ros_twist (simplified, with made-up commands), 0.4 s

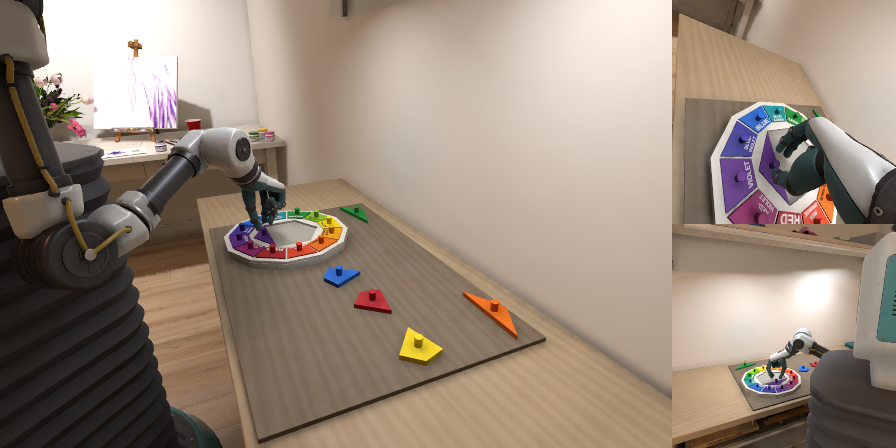R 390 -257 66, 2 1 -100, 99 10 2, 23, tips 15 28 124, 24 66 125, 7 66 125, -10 40 65, -21 39 59. Base. Camera -254 -800 407, 81 44 -39, 47 -88 -3

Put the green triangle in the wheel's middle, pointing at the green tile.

twist: {linear: {x: 0.156, y: -0.076, z: 0.017}, angular: {x: 0.01, y: 0.02, z: -0.39}}
gripper: {position: 0.023}
thumb: {thumb_x: 0.000, thumb_y: 0.000, thumb_z: 0.000}
index: {index_x: 0.000, index_y: 0.000, index_z: 0.000}
middle: {middle_x: 0.000, middle_y: 0.000, middle_z: 0.000}
ring: {ring_x: 0.000, ring_y: 0.000, ring_z: 0.000}
little: {little_x: 0.000, little_y: 0.000, little_z: 0.000}
cmd_vel: {linear: {x: 0.000, y: 0.000}, angular: {z: 0.000}}
